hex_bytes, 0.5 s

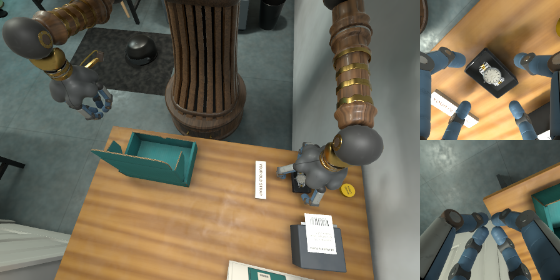R -397 593 368, 0 100 -1, 17 -1 -99, 15, tips 0 -17 179, 17 0 179, 0 17 179, -17 0 179. L 278 680 152, 0 100 0, 100 0 -7, 106, tips 0 63 179, 63 0 178, 0 -63 179, -62 0 179. Base. Camera 1531, -3 92 39, 100 4 0

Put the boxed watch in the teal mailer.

800800800800800800ECA8008008008008008008008008008008008008087FF93D800800800749800800800800800800800800800800800800800800800
